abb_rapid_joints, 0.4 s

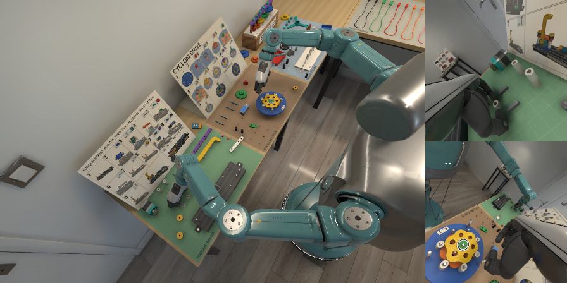R joints 98 41 -75 77 115 -80 -58, 565 -178 126, 0 0 -100, -6 100 0, 10, tips 18 29 106, 17 65 108, 6 43 74. L joints 92 37 -89 60 52 -97 115, 629 415 1, 0 0 -100, 0 -100 0, 14, tips 17 -26 107, 17 -67 107, 7 -44 74. Torso joints 209. Base. Camera 286 461 916, 36 -33 -87, -82 -55 -13
T_ROB_R: MoveAbsJ [97.7,40.6,-75.1,76.6,115.0,-80.4,-58.4], vmax, fine, tool0;
T_ROB_R: g_MoveTo 10.0;
T_ROB_R: Set_thumb [17.7,28.9,105.9];
T_ROB_R: Set_index [17.5,64.6,108.0];
T_ROB_R: Set_middle [6.1,43.1,73.7];
T_ROB_L: MoveAbsJ [92.2,36.6,-89.1,60.4,51.9,-97.3,114.6], vmax, fine, tool0;
T_ROB_L: g_MoveTo 14.3;
T_ROB_L: Set_thumb [17.3,-26.4,106.6];
T_ROB_L: Set_index [17.5,-67.4,107.3];
T_ROB_L: Set_middle [6.6,-44.0,73.8];
Set_torso [209.3];
Set_base [0.0,0.0,0.0];

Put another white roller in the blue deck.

T_ROB_R: Set_thumb [17.6,29.0,105.9];
T_ROB_R: Set_index [17.9,64.5,107.9];
T_ROB_R: Set_middle [5.8,43.4,73.7];
T_ROB_L: MoveAbsJ [92.2,36.6,-89.1,60.5,51.8,-97.3,114.7], vmax, fine, tool0;
T_ROB_L: g_MoveTo 7.2;
T_ROB_L: Set_thumb [17.3,-31.4,106.6];
T_ROB_L: Set_index [17.5,-63.4,108.3];
T_ROB_L: Set_middle [6.6,-43.8,73.4];
Set_base [0.0,0.1,0.0];
